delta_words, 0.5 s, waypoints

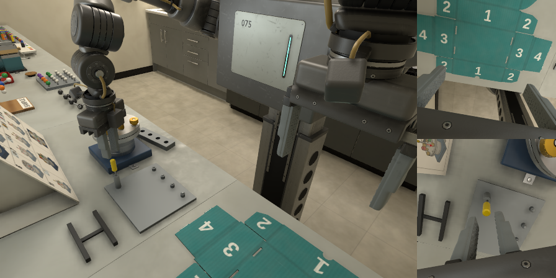R -237 380 541, 0 100 0, 30 0 95, 24. L 147 194 246, 0 100 0, -65 0 76, 110. Base. Camera 517, 1 53 85, 100 -3 0

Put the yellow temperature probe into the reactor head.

R left 2 down 43 away 4 tipaway 0 L up 1 away 1 B500500500
